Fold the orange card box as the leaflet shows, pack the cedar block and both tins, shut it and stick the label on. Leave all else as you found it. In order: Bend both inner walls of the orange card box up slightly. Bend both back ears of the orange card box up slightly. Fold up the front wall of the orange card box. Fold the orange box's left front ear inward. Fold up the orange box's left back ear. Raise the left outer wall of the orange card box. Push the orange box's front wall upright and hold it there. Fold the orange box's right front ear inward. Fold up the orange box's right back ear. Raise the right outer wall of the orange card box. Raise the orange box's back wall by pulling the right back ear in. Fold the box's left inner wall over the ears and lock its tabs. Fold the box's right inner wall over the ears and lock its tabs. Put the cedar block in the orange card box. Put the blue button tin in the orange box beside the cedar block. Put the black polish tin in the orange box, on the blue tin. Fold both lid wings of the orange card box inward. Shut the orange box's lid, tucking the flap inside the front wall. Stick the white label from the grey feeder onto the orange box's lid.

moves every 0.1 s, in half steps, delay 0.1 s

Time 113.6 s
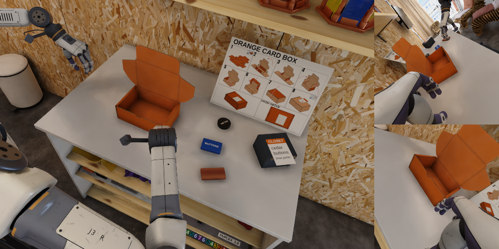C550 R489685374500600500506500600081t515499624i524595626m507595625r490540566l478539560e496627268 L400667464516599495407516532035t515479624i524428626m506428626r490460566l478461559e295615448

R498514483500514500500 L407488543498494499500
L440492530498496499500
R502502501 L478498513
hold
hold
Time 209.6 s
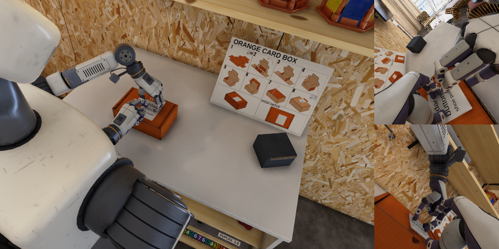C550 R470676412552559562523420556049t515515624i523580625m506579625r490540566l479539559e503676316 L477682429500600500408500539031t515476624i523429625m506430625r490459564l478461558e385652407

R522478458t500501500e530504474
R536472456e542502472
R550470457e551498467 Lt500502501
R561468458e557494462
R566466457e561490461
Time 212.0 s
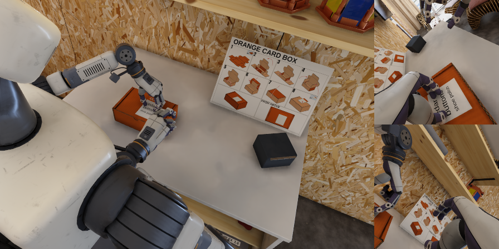C550 R496660388552559561523421556051t515514625i523580625m506579625r490540566l479539559e530673296 L477681429499600501408499539033t515477625i523429625m506429625r490459565l479461559e386652407

L483488462
L481498456
L483508465
L491516481
L498522494
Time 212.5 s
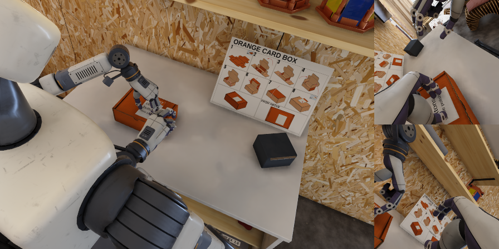C550 R496659388552559562524421556051t515514625i523580625m506579625r490540566l479539559e530673296 L473679420499600501408499539035t515478625i523428625m506428625r490459566l479461560e380653405

L499524498
R500500500 L500520500
hold
hold
L498514501i501499500
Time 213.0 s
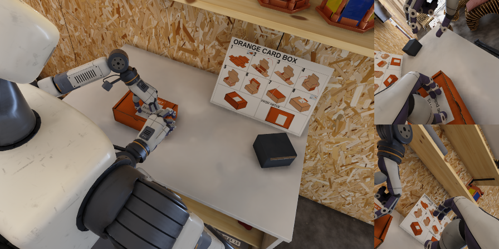C550 R496659387553559562523420556051t515514625i523580625m506579625r490540566l479539559e530673295 L473682420500600501408499539035t515478624i523429625m506429625r490459566l479461560e379654404

Lm501499501
hold
Li500499501
Lm500498502
hold
L497504500t500512500i500485500m500484501
L497488500t500521500i500477500m500478501
L498470501t500517500i500477499m501475500
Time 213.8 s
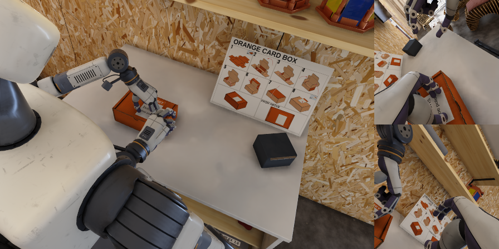C550 R496659388552559562523421556051t515514625i523580625m506579625r490540566l479539559e530673296 L473681419499600501408499539059t515489625i524415626m506416626r490459566l479461560e379654404

L494460502t500507499i500493499m500489499
L474462509499496498500i500502500m500501500
L446466523498492494500t500499500i500505500m500505500
L424468531498490491500m500505500
L414472535496488490500
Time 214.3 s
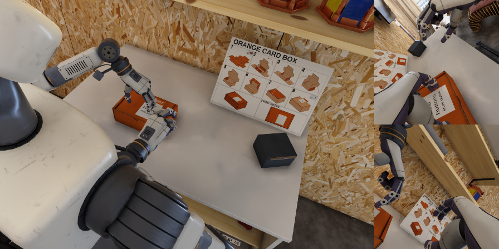C550 R496659388552559562524421556051t515514625i523580625m506579625r490540566l479539559e530673296 L463671424503600500406503535071t515496624i524410625m507410626r490459566l479461560e370650405

L411474535496488490500
L411474535498488491500
L412476536498488491500
L412476536496488490500
L409476536495488491500
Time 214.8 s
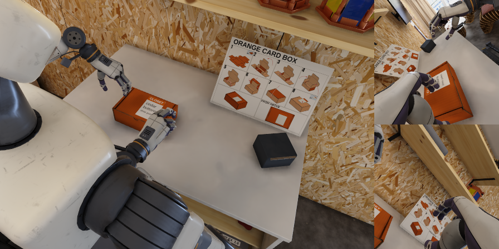C550 R496659388552559562524421556051t515514625i523580625m506579625r490540566l479539559e530673296 L442665432511599498404511525070t515496624i524411625m507411625r490459566l479461560e352644399

L411476535496488493500
L433482526498492494500
L468490515
hold
L503502500500500500500
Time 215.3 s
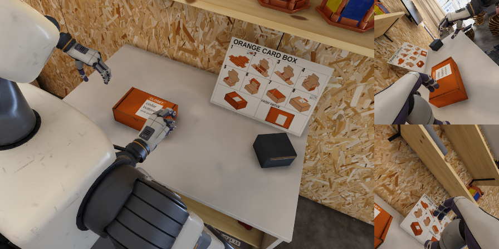C550 R496659387552559562523420556051t515514625i523580625m506579625r490540566l479539559e530673295 L425660439517598497403518517070t515496624i524411625m507411625r490459566l479461560e338636393

L502502499
hold
L520504499501502502500t500489500i500513500m500512500
L557514501502506506500
L585518503502510509500t500490500i500512500m500512500
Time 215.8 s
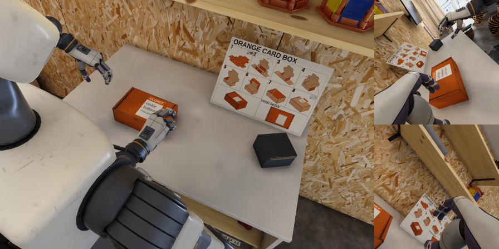C550 R495659387553559562523420556051t515514625i523580625m506579625r490540566l479539559e530673296 L428661438516599497403517519058t515490625i524418625m507417626r490459566l479461560e339637393

L593520504504512510500t500490500
L594520501504512510500t500497500i500505500m500505500
L591520501502510509500t500497500
L589518499502510509500i500501500
L591518501504510507500t500494499i500502500m500503499r500500499l500500499
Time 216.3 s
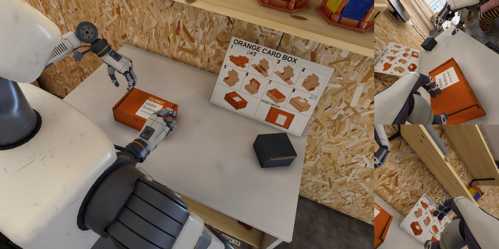C550 R496659387553559561524421556051t515514625i523580625m506579625r490540566l479539559e529673296 L453666439507600498404508529039t515481625i524428625m506427626r490459566l479461560e361644406

L591520501505512509500t500498500i500501500m500502500r500501500l501500500
L588520501504512507500t500494499i500503500m500503499r500500499l500500499
L578522499502508506500t500501500i500499500m500499500r500500501l500500501
L561528495502506506500t500501500
L543532492
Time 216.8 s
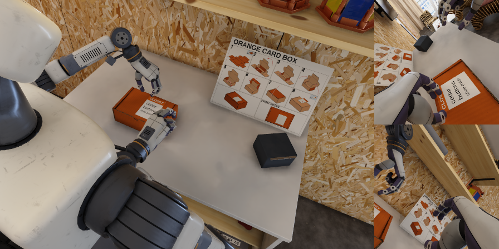C550 R496659388553559561524421556051t515514625i523580625m506579625r490540566l479539559e529673296 L476673439499600500408499538034t515477624i524429625m506429625r490460566l479461560e388646413

L530536492
L518536493
L510530494
L503526497
L503524500
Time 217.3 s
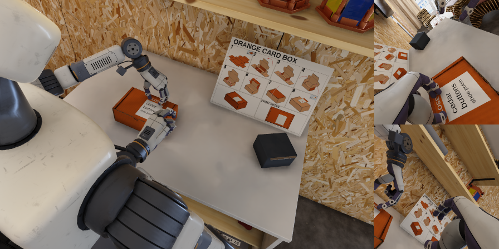C550 R496659388552559562524421556051t515514625i523580625m506579625r490540566l479539559e530673296 L481681437499600501408499539035t515478624i524428625m507429625r490460566l479461560e392648411

L500520500
L498520501m500498501
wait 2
Li500498501m500497502
hold
Lm500496502
Li500497501
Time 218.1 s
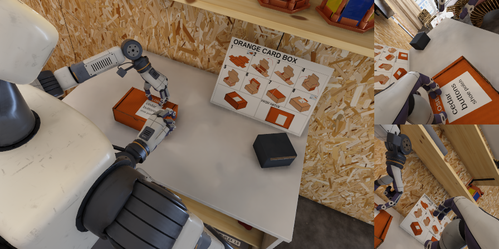C550 R495659387553559562523420556051t515514625i523580625m506579625r490540566l479539559e530673295 L482681437500600501408500539034t515479624i524430625m506430625r490460566l479461560e392649411

Lm500495502
Lt501499501
Lm500494502
L498512501t501512500i500483500m499481501
L498494501t501522499i499475499m499472500
L496476501t500522499i499473498m499472499
L493462501t499509499i500491499
